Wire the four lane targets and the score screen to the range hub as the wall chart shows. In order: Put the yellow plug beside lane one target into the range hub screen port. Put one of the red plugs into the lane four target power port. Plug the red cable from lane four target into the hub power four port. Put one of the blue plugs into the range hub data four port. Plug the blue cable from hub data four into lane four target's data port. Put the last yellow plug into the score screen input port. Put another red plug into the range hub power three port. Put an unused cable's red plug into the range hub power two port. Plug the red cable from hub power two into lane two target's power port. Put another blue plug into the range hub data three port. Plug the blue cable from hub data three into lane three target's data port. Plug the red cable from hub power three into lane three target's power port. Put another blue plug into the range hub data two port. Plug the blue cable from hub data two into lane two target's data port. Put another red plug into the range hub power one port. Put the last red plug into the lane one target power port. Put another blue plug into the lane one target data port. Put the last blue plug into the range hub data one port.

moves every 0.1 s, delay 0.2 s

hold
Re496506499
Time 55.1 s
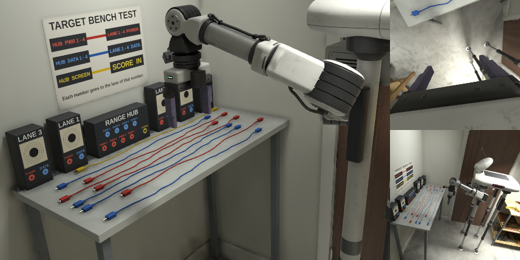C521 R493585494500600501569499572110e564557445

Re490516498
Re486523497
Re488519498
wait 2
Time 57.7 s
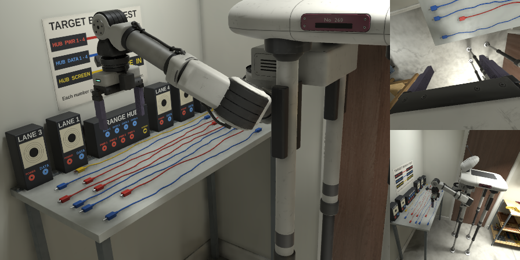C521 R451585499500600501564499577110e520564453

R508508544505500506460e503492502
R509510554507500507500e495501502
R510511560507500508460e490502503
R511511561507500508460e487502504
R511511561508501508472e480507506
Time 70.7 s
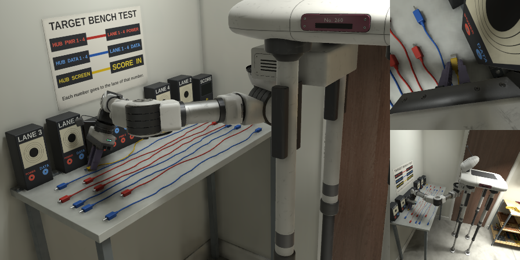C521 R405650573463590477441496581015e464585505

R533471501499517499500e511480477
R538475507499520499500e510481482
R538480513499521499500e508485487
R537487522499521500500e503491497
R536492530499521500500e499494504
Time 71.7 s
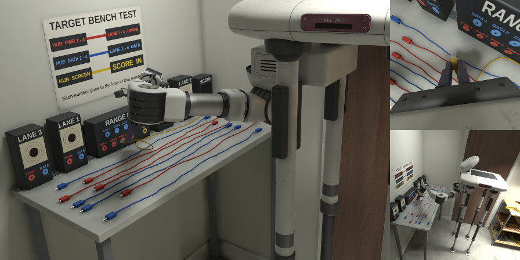C521 R436634592456590501500498600015e467575499

R533501541500521500500
R529504541500521500500
R522508541500521500500e493505528
R513512540499520500500
R506515537500519500500
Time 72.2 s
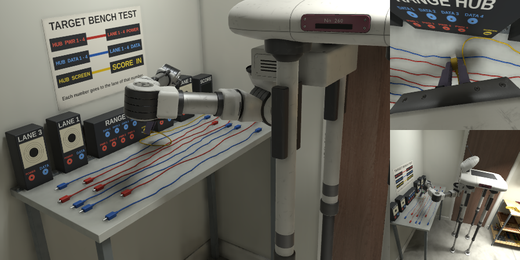C521 R451635613459590516536499593015e463577512

R500517531500517500500
R496517525500514501500
R495512517500509501500
R496508511500505500500
R498504505
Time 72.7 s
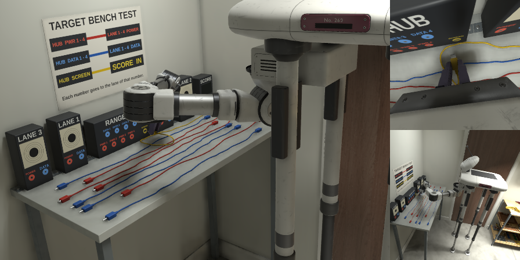C521 R452642629465590526561501579015e460582523

R499501502501501500500
hold
hold
hold
hold
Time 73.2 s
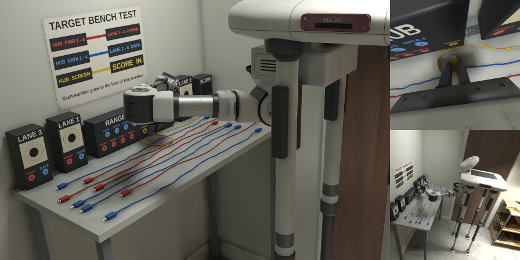C521 R451644631466590528564500577015e459584524

hold
R497500506e500496507
R494499512
R492499513
R492500509
R492500507500500501500
R493499507
R492500507501500501500
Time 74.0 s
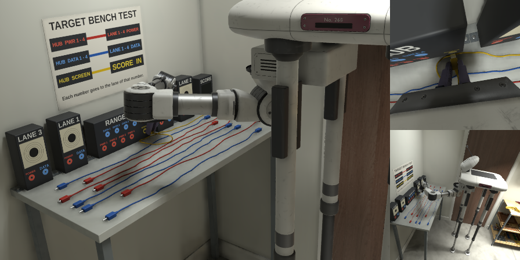C521 R448644635466590528564500577015e459583528

R490500508
R491500507502500502500
R494500505
hold
hold
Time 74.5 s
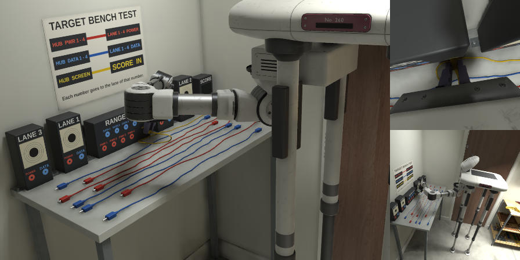C521 R446643637466590528564500577015e459584530

R498500501
R500500499501500501500
R501500499
R501500499
hold
hold
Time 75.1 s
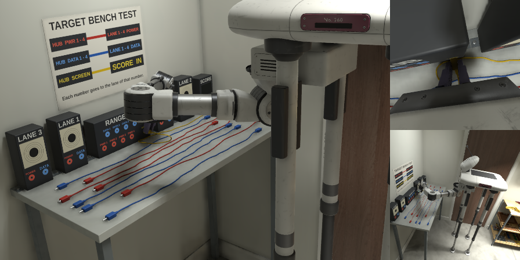C521 R446644637465589529564500577015e459584530

R500500499500500500510
R500500500
hold
hold
hold
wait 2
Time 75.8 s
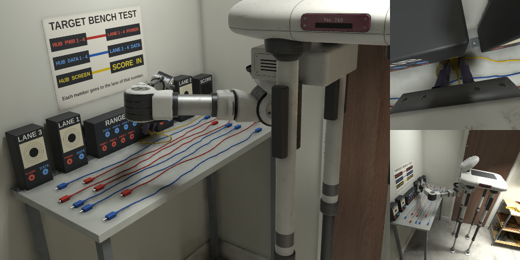C521 R446644637465589529564500577025e459584529

hold
R505491499500503500500
R513483497500506500500e501489493
R525478496500512500500e502485491
R535480497499517500500
R541484502499520500500
R541488508500520499500
R539492517500520499500e500498513
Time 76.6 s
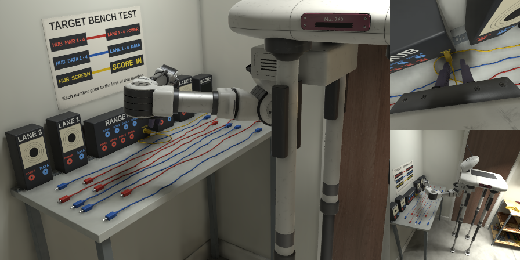C521 R455636636470589533575501567025e459579526

R537495524500520499500e500499522
R536497531500520500500e500502530
R535499534500520500500e501505535
R535501536500520500500e502505536
R535502536500520500500e504505538
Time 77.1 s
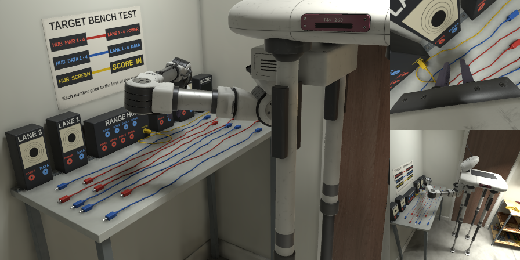C521 R474632645483590541593500537025e459579534

R536502535500520500500e505507537
R535501535500521500500e507507538
R535501535500521500500e509506538
R535501536500520500500
R535502535500520500500
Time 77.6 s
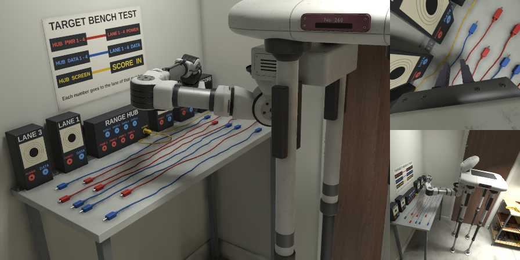C521 R492633664499590544600500503025e461582553

R535504534500520500500
R534508532500520500500e516509536
R535512530500519500500
R533514527500519500500
R532517524500518500500
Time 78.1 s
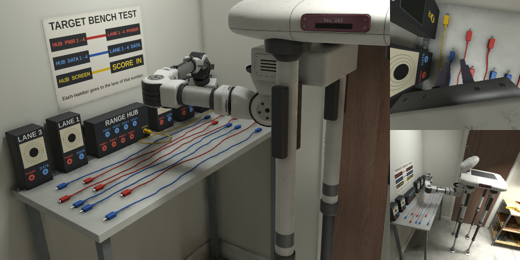C521 R509634682514590541595500468025e467586573

R526517519500515500500
R521515514500512500500
R514510509501508500500e509504512
R509506506501505500500e506501508
R504503503
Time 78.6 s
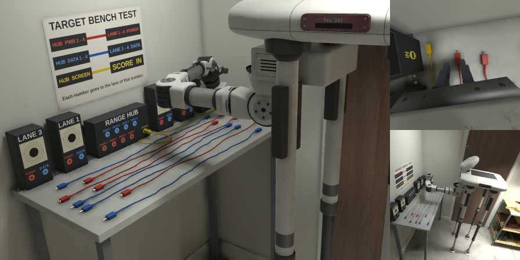C521 R522642693525590535582500442025e475593587

R502501501500501500500
hold
hold
hold
R501507500500502500500
R502514499500503499500
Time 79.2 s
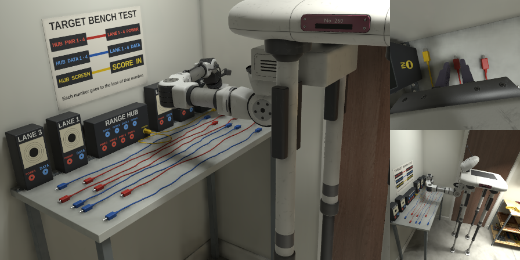C521 R525644695526590535579500438025e477594589

R502517499
R500513499500501500475
R499508500
R500504500
R500502500
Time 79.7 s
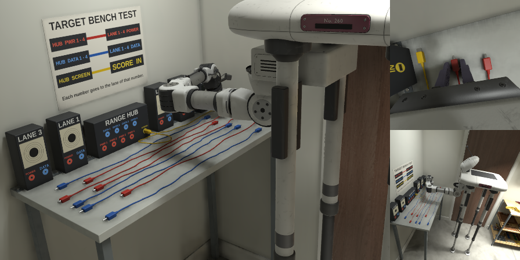C521 R525650694528590534577500436025e477597589

hold
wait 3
R498491498500497500500
R495480496500494500500
R489471491500488500500e490478489
R484470486500483500500
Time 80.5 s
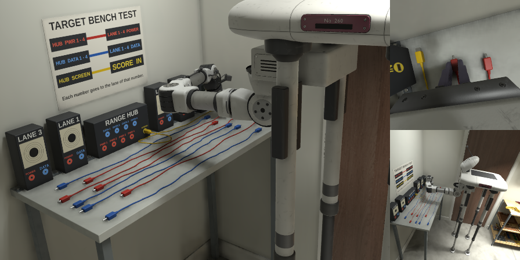C521 R525649694528590534578500437015e477597589

R480473482500480500500
R479478480500480500500
R477485477500480500500
R475491475500479500500e485485472
R473496473500479500500e486485471
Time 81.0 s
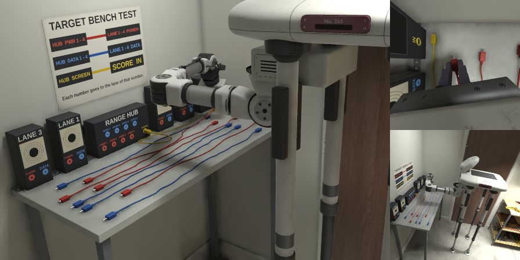C521 R518636687517590541592500461015e471587580

R472498472499480500500e487489471
R472500470499480499500e488492470
R471500470500480499500e489492469
R471500470500480500500
R472500470500480500500
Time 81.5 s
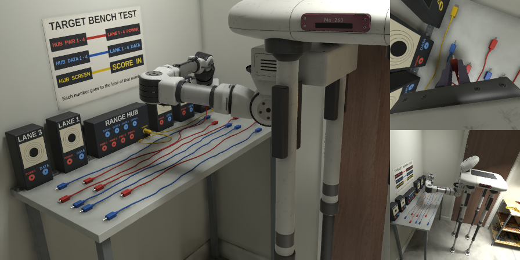C521 R505633673502590544600500496015e464582565

R472500470500479500500
R472500470500479500500e495491473
R471501472499479500500e496490475
R471503474499480500500e497493478
R470506479499480500500e498497484
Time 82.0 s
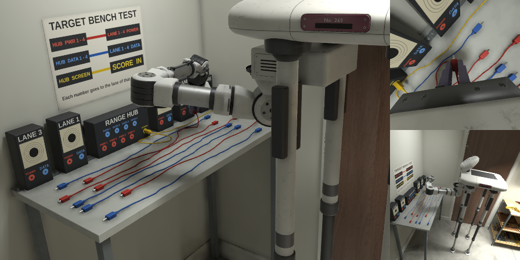C521 R491633657487590542595499531015e461578550

R470509485500480500500
R470511492500480500500
R471514497500481500500
R475514502500484501500
R480512504500488501500
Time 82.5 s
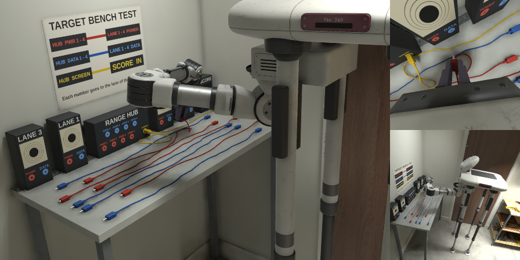C521 R477637648473590535579499562015e460577542

R486508503500492500500
R491505502500495500500
R496503501500497500500
Re501497503
hold
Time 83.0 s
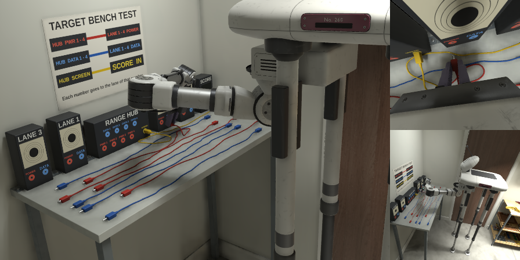C521 R467642648467590529565500576015e460580545

hold
hold
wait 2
R496500507
R492500513
R491500515
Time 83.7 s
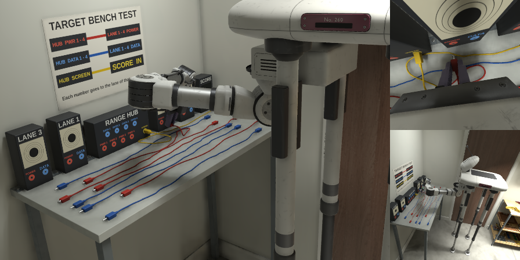C521 R467642648467590528564500577015e460580545

R492500511
R492500509501501501500
R491500507
R492500508501500501500
R491500509
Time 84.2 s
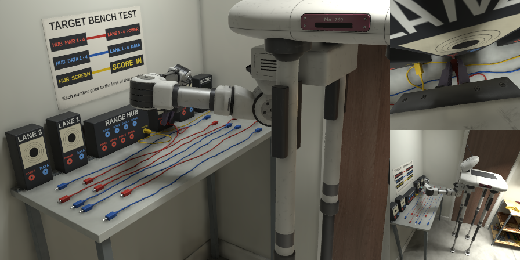C521 R463642654466590529565500576015e460581549

R491500508
Re501496502
R495500505502500502500
hold
hold
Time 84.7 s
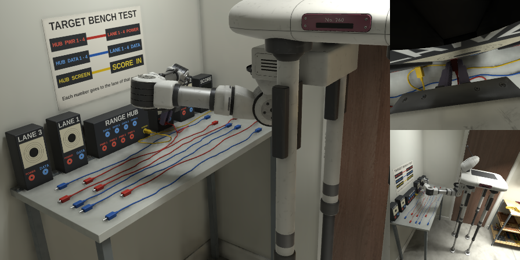C521 R461642655467590528564500577015e460581551

R498500502
R500500500501500501500
R501500499
hold
hold
R500500500500500500510
